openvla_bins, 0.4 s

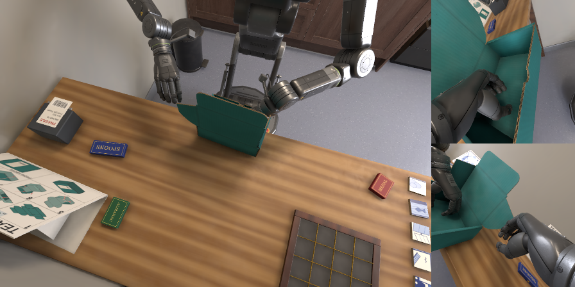R -131 -157 754, 7 77 63, 25 60 -76, 12, tips 15 34 123, 21 60 125, 4 62 125, -13 60 122, -27 62 109. L 100 -50 850, -1 41 91, 95 -27 14, 35, tips 15 -20 124, 21 -69 125, 4 -71 125, -13 -73 122, -27 -75 109. Base. Camera 1590, 1 -41 -91

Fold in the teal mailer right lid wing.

116 158 105 84 148 141 6 128 132 128 128 123 128 128 122 128 128 123 128 128 124 128 128 128 128 128 128 128 53 128 128 128 128 128 128 128 128 128 128 128 128 128 128 128 128 128 128
